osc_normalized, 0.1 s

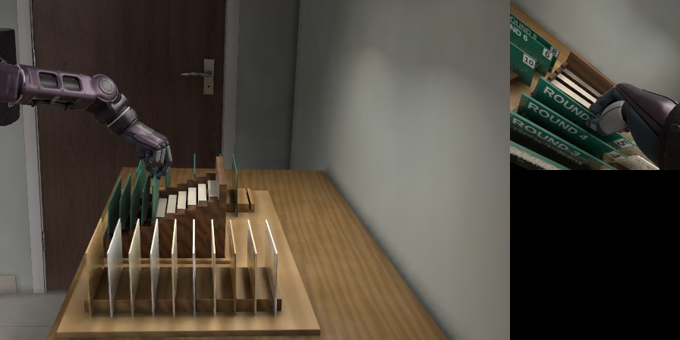R 487 -298 166, 9 5 -99, 99 -7 9, 0, tips 13 33 104, 20 44 106, 6 45 105, -9 35 47, -18 35 43. Base. Camera 567 -1555 521, 10 96 -26, 100 -9 4

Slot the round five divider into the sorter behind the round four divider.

[0.001, 0.008, -0.013, -0.010, 0.008, -0.002, 0.99, 0.000, 0.000, 0.000, 0.000, 0.000, 0.000, 0.000, 0.000, 0.000, 0.000, 0.000, 0.000, 0.000, 0.000, 0.000, 0.000, 0.000, 0.000]
